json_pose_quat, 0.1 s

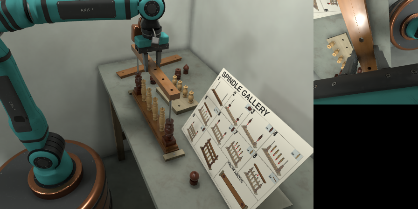R 549 -60 260, 0 -1 -100, -98 -19 0, 36. Camera 413 -864 718, 15 78 -61, 98 -19 0
{"arm": {"position": [0.549, -0.060, 0.260], "rotation": [0.006, 0.773, -0.635, 0.004], "gripper": 0.036}}

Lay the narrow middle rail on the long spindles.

{"arm": {"position": [0.548, -0.060, 0.256], "rotation": [0.009, 0.770, -0.638, 0.011], "gripper": 0.000}}
